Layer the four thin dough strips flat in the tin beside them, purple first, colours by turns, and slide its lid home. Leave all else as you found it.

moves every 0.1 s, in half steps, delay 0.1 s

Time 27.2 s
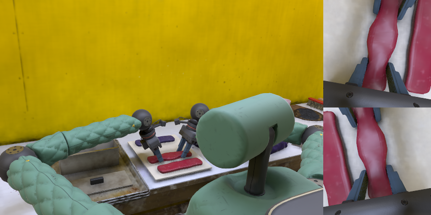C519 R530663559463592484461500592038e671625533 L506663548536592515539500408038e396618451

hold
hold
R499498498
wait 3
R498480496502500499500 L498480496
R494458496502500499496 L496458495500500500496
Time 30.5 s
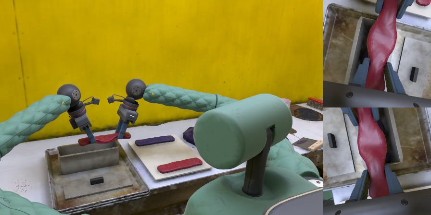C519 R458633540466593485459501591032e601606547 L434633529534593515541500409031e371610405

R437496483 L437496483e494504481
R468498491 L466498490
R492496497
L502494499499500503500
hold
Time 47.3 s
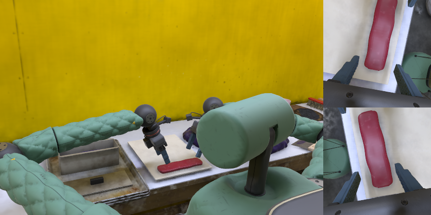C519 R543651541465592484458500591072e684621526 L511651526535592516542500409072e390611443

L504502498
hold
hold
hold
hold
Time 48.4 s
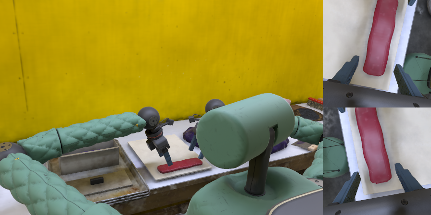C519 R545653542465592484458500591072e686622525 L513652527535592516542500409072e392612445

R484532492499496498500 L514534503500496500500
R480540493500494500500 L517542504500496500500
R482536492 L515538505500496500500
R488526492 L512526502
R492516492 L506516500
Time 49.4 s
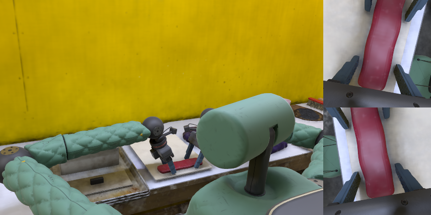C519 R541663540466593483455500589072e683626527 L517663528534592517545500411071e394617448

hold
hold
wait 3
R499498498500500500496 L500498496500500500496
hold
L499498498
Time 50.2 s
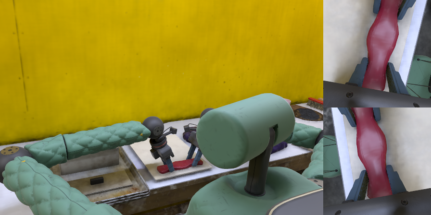C519 R541663540466593483455500589037e682626527 L517663528534593517545500411038e394617448

hold
hold
hold
R496478495 L498478496
R491456493500498500496 L493456494500500500496e499482498
R480428489 L480428489e493466488
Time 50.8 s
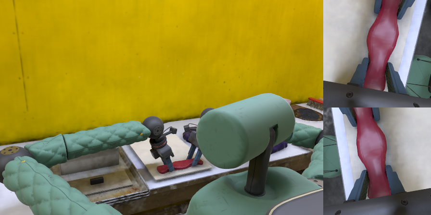C519 R541662540466593483455500589035e682626527 L517662528534593517545500411035e394616448

R470410484500500500500 L469410483e484464476
R455400480 L456402482e481462469
R442400481e430458535 L443402482
R427422487e417462539 L429424486
R447458492 L447456492
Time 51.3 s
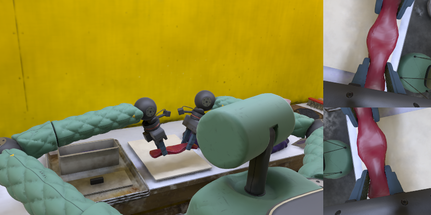C519 R531640537466593483455500589032e672617533 L508640525534593517545500411032e389605440

R474486495 L475484497
hold
hold
hold
L498498496
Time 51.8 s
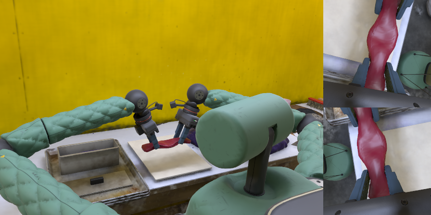C519 R525635536466592483455500589032e665613536 L501635525534593517545500411032e387603436

R494496496 L494498496
R480496498 L478496498
R456496499 L456496499
R425496496502502499500 L426496498500502500500
R401496496 L400496498
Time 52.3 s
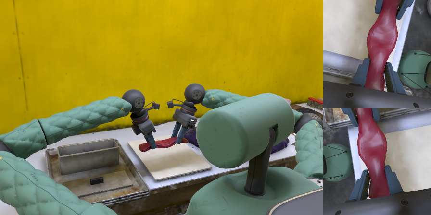C519 R520635536466592483455500589032e661613538 L497635524534593517545500411032e385604433

R390494496501502497500e388490533 L387494499501502502500e469516446
R389494498e384488529 L389494498e471512445
R386492497502502499500e380490524 L386492497499502503500e471514445
R388494497e384492518 L386496497e476520452
R389492498500502500500e384494513 L388496501e479518455
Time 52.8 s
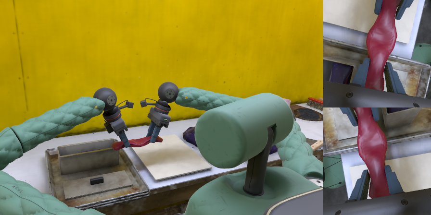C519 R492635536468593484456500590032e633610546 L468634525533593516543500410031e376607417

R387494499500502500500 L388494501501502502500e483512459
R389494498502504499500 L388492501
R392494499 L390492500499502503500
R393492499 L394494501
R399494501503502501500 L399494501
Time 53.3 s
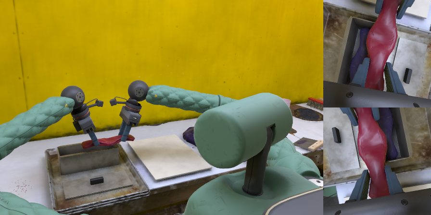C519 R462634536469594485458501591032e604606547 L438634525533593515542500409031e371610404

R421494498 L420494501
R449494497 L447494498501502502500e499502498
R477494501 L476494499e501498502
R496494500
hold
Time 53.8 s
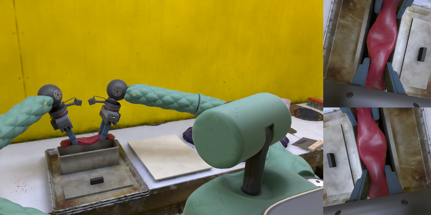C519 R443634536469594486459500591032e585605545 L419633525532593514540500409031e369610399

hold
hold
hold
R504496500 L504496500
L507496501
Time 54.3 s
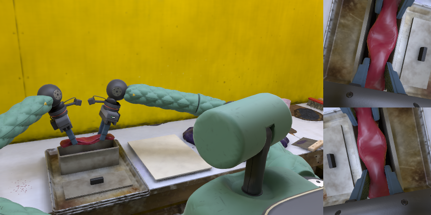C519 R443633536468594486459500591032e585605545 L419633525532594515541500409031e369610398

R506496500
hold
hold
hold
R502512499499500498500 L504510498499500503500
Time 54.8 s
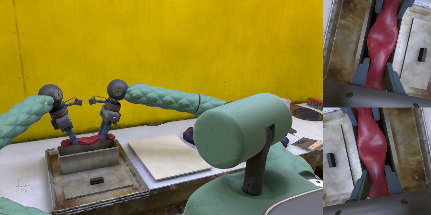C519 R444633536468594486459500591032e586605545 L419633526532594515541500409031e369610399

R502528499500502496500 L504528498498500505500
R502540499502502495500 L504540498498500505500
R504542498503500497500 L502544499497500503500
R504538498 L502538499499500503500
R504528498 L504528498499500503500
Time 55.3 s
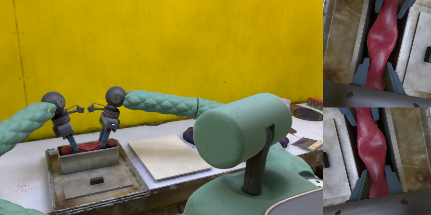C519 R443643536471595487459500591032e585608545 L419643526529595513541500409031e369613399

R504518498 L504518498
R504512498499500498510 L504510498500500500510
L504504498
R502500499
hold
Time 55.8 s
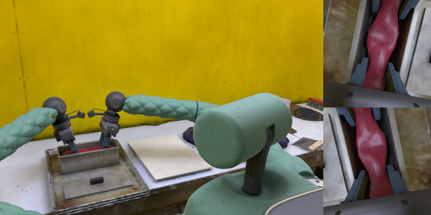C519 R443647536472595487459501591042e585610545 L419647526529595512541500409041e369615399

hold
hold
R504474498 L502474499
R503450497503502501534 L502450499
R504432490503510501500e491468495 L498430496
R507432480501518502500e498462494 L493430494501500497500
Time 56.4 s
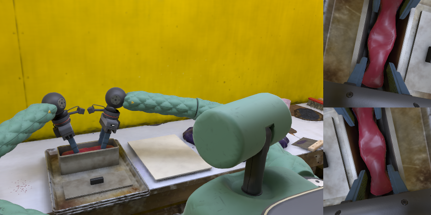C519 R444641536472595488461500592042e585608545 L419641526529595513541500409041e369613399

R510454472500528504500 L488450492503500497500
R510480466500536504500 L483478490502500495500
R511496463502540504500 L481490491502500495500e497504493
R510498461502538504500 L481494491503500492500
R514496460500538504500 L483492490503500492500
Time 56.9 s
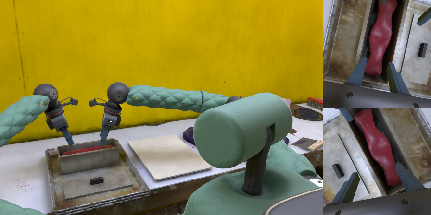C519 R445634528467594498489498599076e588599544 L415632524533593514540500409041e368611397

R513496462500538504500 L485492489504500494500
R513496464502540504500 L484490492504500494500
R514496462502540504500 L483490490502500495500
R514496460500540504500 L480492489502500495500
R513496462500540504500 L483490490504500494500
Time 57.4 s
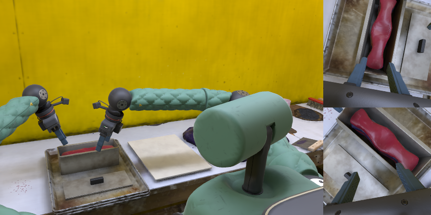C519 R448633519465593511525498597076e590593544 L410631521538591517540500409041e367612392

R513498462502538504500 L483492490503500492500
R514496462502538504500 L483492490501500493500
R514496462500540504500 L483492490502500495500
R513500462500540504500 L484490492502500495500
R507510460501538502500 L485492491502500495500
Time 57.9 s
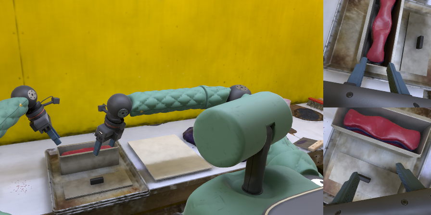C519 R451633509467591524557499582076e587586542 L404630519544588519541500409041e366614387

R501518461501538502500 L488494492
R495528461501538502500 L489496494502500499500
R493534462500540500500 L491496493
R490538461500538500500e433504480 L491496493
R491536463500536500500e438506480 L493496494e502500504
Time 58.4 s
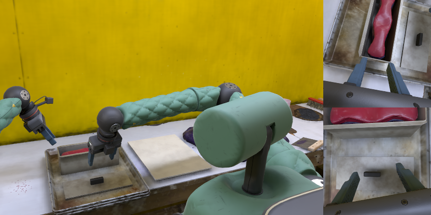C519 R450641499477591534582500557076e576584538 L400629517546587520540500409041e366615385

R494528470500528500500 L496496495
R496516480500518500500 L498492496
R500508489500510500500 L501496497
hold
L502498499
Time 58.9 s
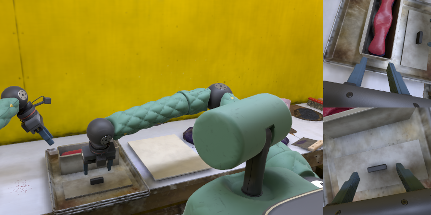C519 R448647493484591538592499540076e566583535 L399629516545587520540500409041e366614384

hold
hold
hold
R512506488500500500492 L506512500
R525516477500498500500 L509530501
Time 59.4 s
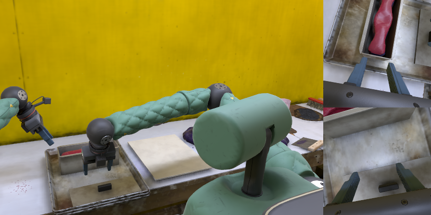C519 R448647493484591538592499540076e566584535 L399629516545587520541500409041e366614384

R536526468 L509546501
R539532464498496501500 L510552502
R529532471 L510548502
R517530484 L509536501
R508528492 L507524501
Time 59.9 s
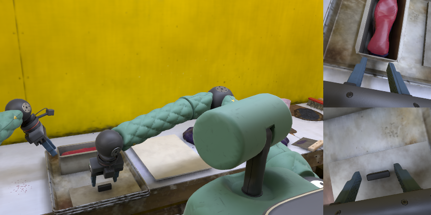C519 R456655486483591537591500542068e568587537 L401642517545587520540500409041e365619383

R503522497 L506518500
R501510497 L506508500
hold
hold
R504496498500500500460
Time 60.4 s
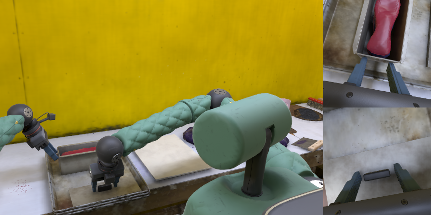C519 R456659485483591537591500542068e567590537 L401646517546587520540500409041e365621382

R504498500500500500460
R502498499500500500460
R502498499500500500460
R502498499500500500490
R502498499500500500490
R502498499500500500490
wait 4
R502476499
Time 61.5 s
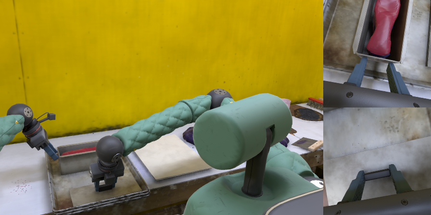C519 R456659485483591537591500542050e567590537 L401646517545587520541500409041e365621382

R505452502e505478496
R514424512e523462497
R528410525
R548420547
R564438566500502500500
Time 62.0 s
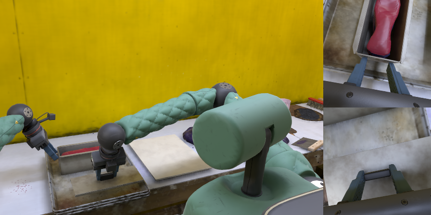C519 R458646488483591537591500542050e572582537 L401646517546587520540500409041e365621382

R571456577
R570460581500502500500
R566468587e595506515
R560476592
R551484598
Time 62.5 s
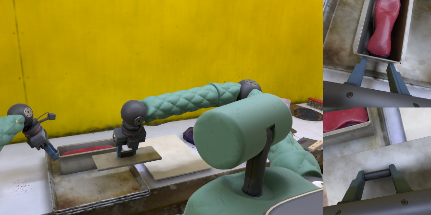C519 R475634508483592537591500541050e598580541 L401646517545587520541500409041e365621382

R542494602
R537498606
R535502605e550528505
R534500607e545524503
R531500602e538526504
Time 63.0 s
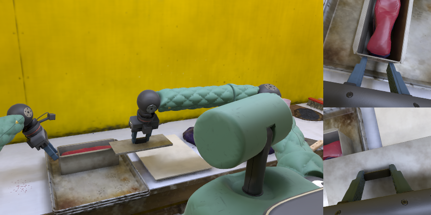C519 R486634536484592537591500541050e618585543 L401646517545587520541500409041e365621382

R526504595e528524504
R518510581
R503516549
R486518512
R484510494
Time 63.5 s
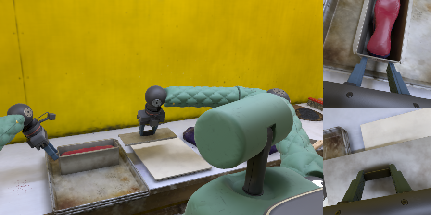C519 R491637558483592537591500541050e626590543 L401646517545587520541500409041e365621382

hold
hold
hold
R494498496
R484498494
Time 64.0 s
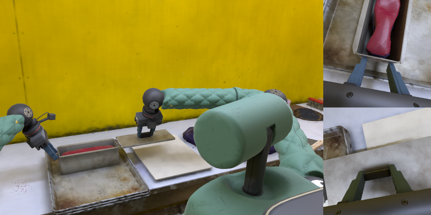C519 R489638558483591537591500541050e624591544 L401646517545587520540500409041e365620382

R477498492
R479498491
R480498489
R483496490
R485496489
